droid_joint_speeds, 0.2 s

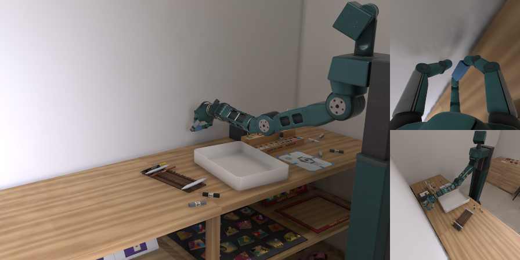R joints -9 60 36 -47 -16 -134, 864 88 115, 72 -2 -70, -70 2 -72, 39, tips 0 -16 152, 26 15 155, -32 19 155. Torso joints 536. Base. Camera -879 1284 747, 79 -54 -30, -56 -83 0

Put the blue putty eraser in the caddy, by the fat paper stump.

[0.00, 0.00, -0.07, -0.21, 0.05, 0.22, 0.84, 0.000, 0.000, 0.000, 0.000, 0.000, 0.000, 0.000, 0.000, 0.000, 0.086, 0.000, 0.000, 0.00]
